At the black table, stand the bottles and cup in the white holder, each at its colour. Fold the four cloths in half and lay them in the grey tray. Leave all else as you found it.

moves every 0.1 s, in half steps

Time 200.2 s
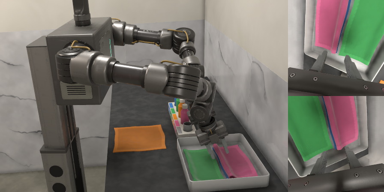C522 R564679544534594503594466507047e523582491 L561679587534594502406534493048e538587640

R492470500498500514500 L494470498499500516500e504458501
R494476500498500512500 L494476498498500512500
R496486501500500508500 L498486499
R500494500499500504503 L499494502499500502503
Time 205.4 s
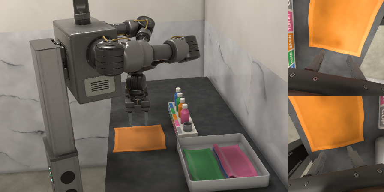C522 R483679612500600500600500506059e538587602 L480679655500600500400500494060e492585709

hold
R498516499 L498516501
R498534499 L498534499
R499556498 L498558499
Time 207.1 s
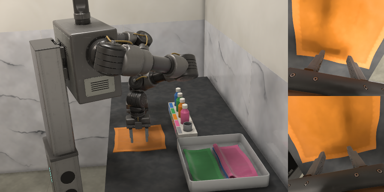C522 R482701611500600500600500507059e536606597 L480701655500600500400500493060e487604710

R502538499 L501536498
R502530499 L500530500e494518498
R500522500 L500522500
R500512500500498500500
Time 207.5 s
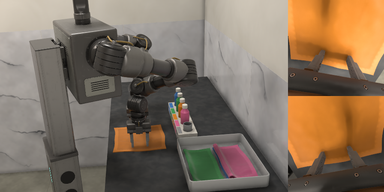C522 R483707611500600500600500507059e535611595 L480707655500600500400500493060e486609709

L500504500
hold
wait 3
R500502500 L498502499
R500504500 L498504499
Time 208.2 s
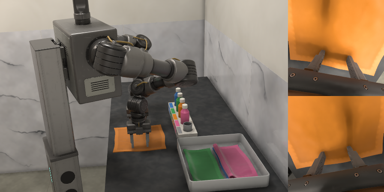C522 R483707611500600500600500508059e535612595 L480707655500600500400500493060e486609709

R500506500 L500506500
R500506500
hold
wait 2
R500504500500500500492 L500506500500500500491
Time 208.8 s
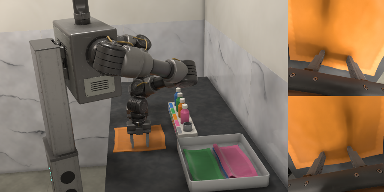C522 R483707611500600500600500507059e535612594 L480707655500600500400500493060e486609709

L500504500
hold
hold
hold
L500504500500500500503
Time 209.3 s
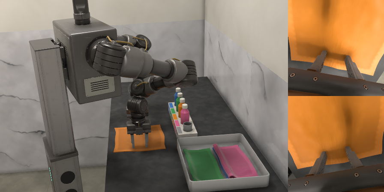C522 R483707611500600500600500507052e535612594 L479707655500600500400500493051e486609709

R500504500500500500494 L500504500500500500495
hold
L500504500500500500490
L500504500500500500497
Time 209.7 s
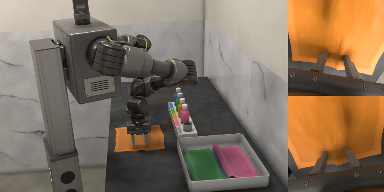C522 R482707611500600500600500508047e535612594 L479707655500600500400500493044e486609709

R500500500 L500500500500500500504
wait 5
R500502500 L500502500
R500504500 L500504500
hold
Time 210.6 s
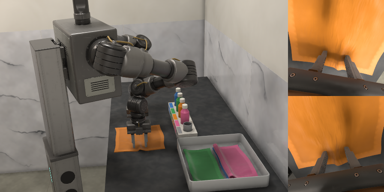C522 R482707611500600500600500508046e535612594 L479707655500600500400500493048e486609709

R500504500 L500504500
hold
R500506500500500500492 L500504500500500500490
L500504500500500500490
R500504500 L500504500500500500490
hold
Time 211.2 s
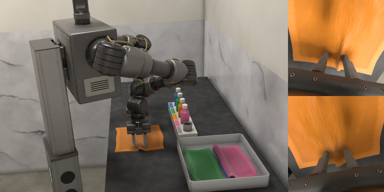C522 R482707611500600500600500508039e535612594 L479707655500600500400500493039e486609709

R502504501500500500494 L502506501500500500496
hold
L502504501
hold
R502500501 L502500501
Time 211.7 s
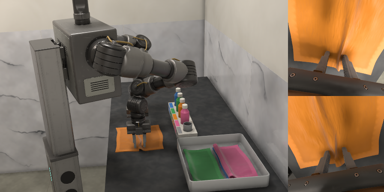C522 R482707611500600500600500508034e535612594 L479707655500600500400500493035e486609709

hold
hold
R500502500500500500503 L500502500
hold
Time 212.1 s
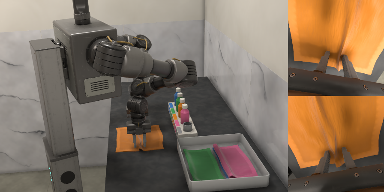C522 R482707611500600500600500508035e535612594 L480707655500600500400500493035e486609709

hold
R500502500500500500497
R500504500 L500504500
R500504500500500500497
R500504500
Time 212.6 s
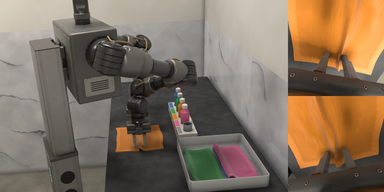C522 R482707611500600500600500508034e535612594 L479707655500600500400500493035e486609709

hold
L500504500
R500506500 L500506500
hold
R500504500 L500504500
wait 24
R500506500
hold
R500504500
hold
hold
hold
hold
hold
hold
hold
hold
hold
hold
hold
hold
R500506500
hold
R500504500
hold
hold
R500504500500500500490 L500504500500500500490
R500504500500500500490 L500504500500500500490
R500504500500500500490 L500504500500500500490
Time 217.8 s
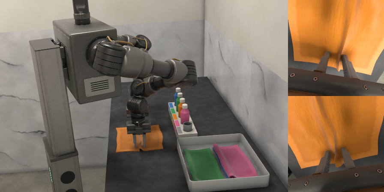C522 R482707611500600500600500508024e535612594 L479707655500600500400500494028e486609709

R500506500500500500490 L500504500500500500490
R502506501500500500490 L500504500500500500490
R502504501500500500492 L502504501500500500491
R502504501500500500492 L502504501500500500492
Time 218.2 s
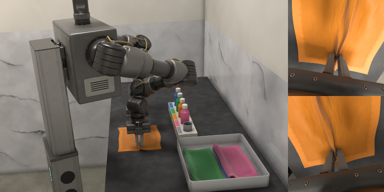C522 R482707611500600500600500508008e535612594 L479707655500600500400500494011e486609709

L502506501500500500495
hold
L500504500
hold
R502506499
hold
R502504499
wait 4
R502506499
hold
hold
R502504499
hold
hold
hold
R502506499
hold
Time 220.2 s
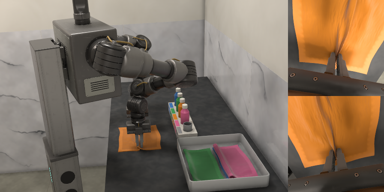C522 R482707611500600500600500508008e535612594 L479707655500600500400500494006e486609709

R502504499
hold
hold
hold
hold
R502506499
hold
hold
R502504499
hold
hold
hold
R502506499
hold
R502504499
hold
hold
hold
hold
R502506499
hold
hold
R502504499
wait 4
R502506499
hold
hold
R504494499 L502494501
R506482500 L502482501500498500500
R509466498500498500500 L504466501500496500500
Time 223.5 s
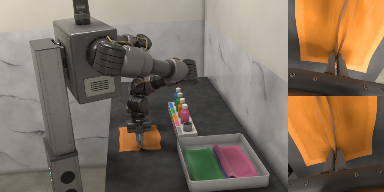C522 R483705611500600500600500508006e536611594 L480705655500600500400500493006e486608709

R511454499500496500500 L504452499500496500500
R511442499500496500500 L505440497500494500500
R513434500500496500500 L505434497500494500500
R513432500501496498500 L505434497500494500500
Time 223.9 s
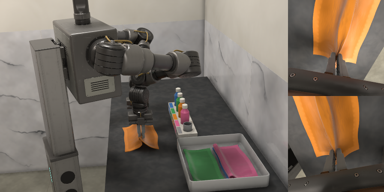C522 R485693611500600500599500511006e539602595 L481693655500600500401500489006e489600709

R515434498501494498500 L507434498499494502500
R518438497500494500500e513426504 L509436497499494502500e517438492
R525438495500492500500e516408503 L514438494500492500500e517434492
R531446493500488500500e517416491 L512448489500486500500
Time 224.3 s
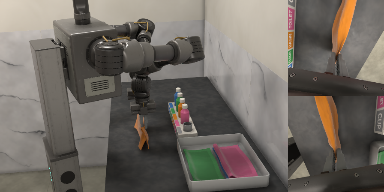C522 R489681611500600501599499516006e542588596 L483681654500600500401500484006e492588708

R538454491498482499500 L510456486500480500490
R545462490498478501500 L511462483500478500500
R548464491500476500500 L516464482500478500500
R549466490500478500500 L518466480499478502500e516454475
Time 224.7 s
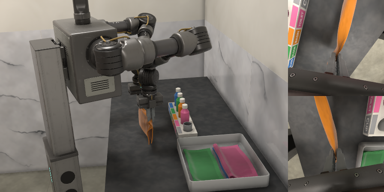C522 R498673609500600500595500530006e547576589 L485673651500600500405500470005e495580705

R549466490500478500500 L518466480500478500500e515440471
R546468493500480500500 L516468482500478500500e512446474
R542472494500482500500 L513470483500480500500
R533478495500486500500 L512476487500484500500
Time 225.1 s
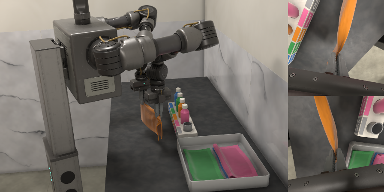C522 R507667607500600500590500543006e552569580 L489666647500600500410500457005e497570700

R524484497500490500500 L509484490500488500500
R511492499500494500500
R504496499
L500500500
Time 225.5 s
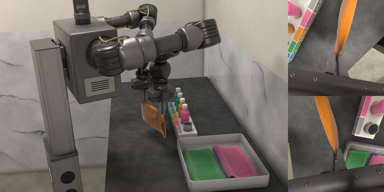C522 R510665607500600500589500546006e553567576 L489665646500600500411500454005e498568699

L500500500500498500500
hold
hold
hold
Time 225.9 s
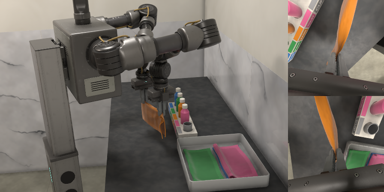C522 R510665607500600500589500546006e553567576 L490665646500600500411500454005e498568699

hold
hold
hold
hold
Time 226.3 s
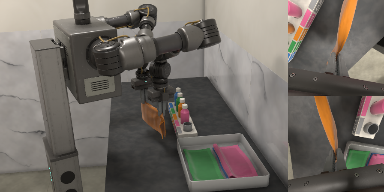C522 R510665607500600500589500546006e553567576 L489665646500600500411500454005e498568699

hold
hold
hold
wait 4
B500500497
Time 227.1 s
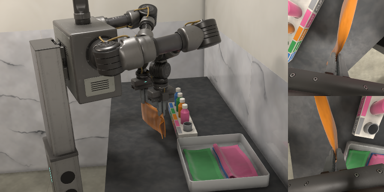C522 R510665607500600500589500546006e553567576 L489665646500600500411500454005e498568699

B500500486
B500500471
B500500455
B500500443
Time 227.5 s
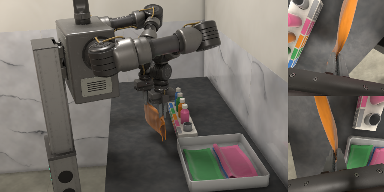C522 R510665599500600500593500537006e552567567 L494665640500600500408500462005e505568693

R502500494 L502498494 B500500433
B500500427
L501500498502502501500 B500500425
B500500426
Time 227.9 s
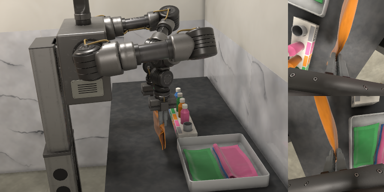C522 R510665580500600500599500517006e544567541 L503665623500600500402500482005e524568674

L498500501500502500500 B500500430
B500500437
B500500448
B500500460
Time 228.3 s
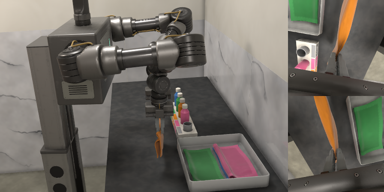C522 R506665565500600500600500500006e532567519 L507665609500600500400500500005e537568654

R499500504 B500500475
L501500504
hold
hold
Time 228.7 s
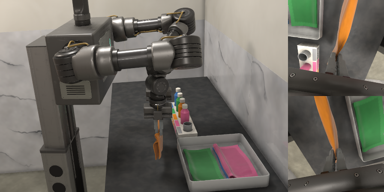C522 R505665563500600500600500497006e528567514 L507665607500600500400500503005e540568649

hold
hold
hold
hold
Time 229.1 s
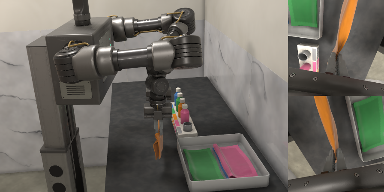C522 R505665563500600500600500497006e529567515 L507665607500600500400500502005e540568649

hold
R507500498 L507500498
R516498494 L514498494501500498500
R529498488501498498500 L524498488501498498500
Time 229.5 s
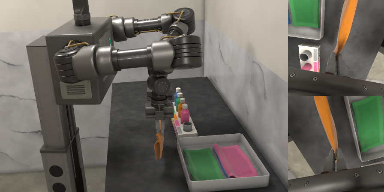C522 R507665562500600500600500497006e528567513 L509665606501600500400501502005e540568649

R536498484501496496500 L532498484501498498500
R547498481499496496500 L541498481499498498500
R556498479499496496500 L548498479499498496500
R563498477499496496500 L555498477499496496500
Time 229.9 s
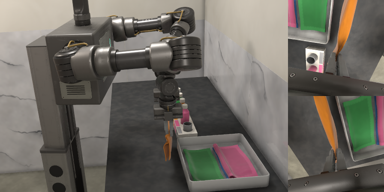C522 R517665558503600500600497500006e527566507 L517665602502600500400502500005e540567650

R566498474499494496500 L558498473500496494500
R569498472499494496500 L560496472500496494500
R571498471502494494500e490490470 L560496472500496494500
R571498473502494494500 L562498475500494494500
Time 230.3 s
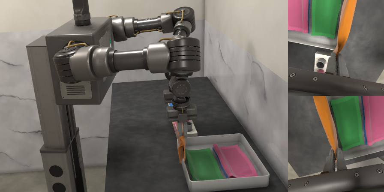C522 R531664553506600501600494504006e525565500 L529664597505600500400505496005e540567648

R571500473500494494500 L562502475500494494500e497496480
R569504477500496494500 L563506477500496494500e497498480
R569508477500496494500 L563506477500498494500
R571512477500498494500 L567510478500498492500
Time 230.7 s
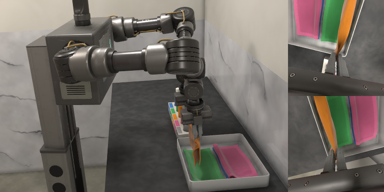C522 R545665548509600501599491507006e524565497 L542665592509600501401509494005e539566645

R571514479500500492500 L569514479500498492500
R568516483500500492500 L568516483501500490500
R563516485500500492500 L563516485501500490500
R553516491500500492500 L553516489500500492500
